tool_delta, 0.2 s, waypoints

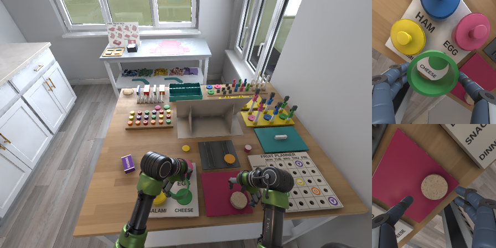R 240 748 312, 0 100 0, 76 0 -65, 82, tips 0 -50 145, 12 49 146, -12 49 146. L -33 688 328, 1 100 0, 79 -1 61, 87, tips 0 52 145, 12 -52 146, -12 -53 146. Base. Camera 1691, 0 71 70, 100 0 0

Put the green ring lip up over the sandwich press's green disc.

R500500500500499499501t500500500i500501500m500500500 L489524550499500504485t500496500i500502500m500503500 B500499500
